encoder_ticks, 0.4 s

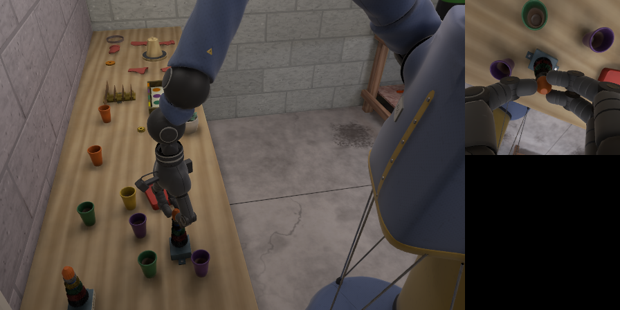R joints 135 -11 -139 105 -25 29 -110, 660 170 878, 0 -1 -100, 69 -72 1, 11, tips 0 -18 159, 15 14 160, -15 16 161. Torso joints 575. Camera 432 787 1556, 12 -79 -60, -99 -15 1
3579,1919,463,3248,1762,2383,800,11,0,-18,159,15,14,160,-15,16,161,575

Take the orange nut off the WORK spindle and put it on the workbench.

3619,1874,402,3252,1867,2397,374,0,0,-8,153,15,6,156,-15,7,155,575
